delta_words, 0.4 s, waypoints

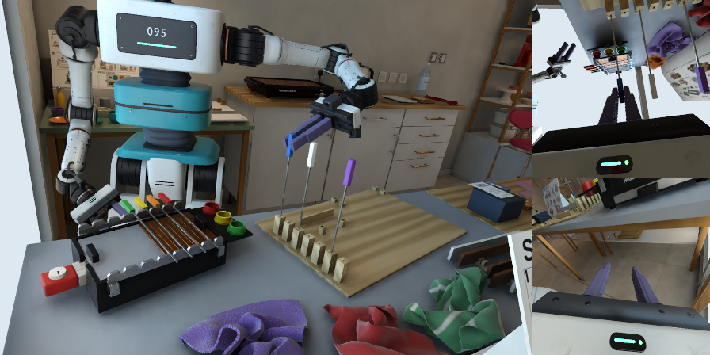R -310 565 828, 84 39 -39, -54 43 -73, 50. L 86 230 776, -72 43 -55, 61 0 -80, 14. Base. Camera 1241, 4 38 92, 99 -11 0

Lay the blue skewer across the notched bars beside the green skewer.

R right 0 L up 11 close 14
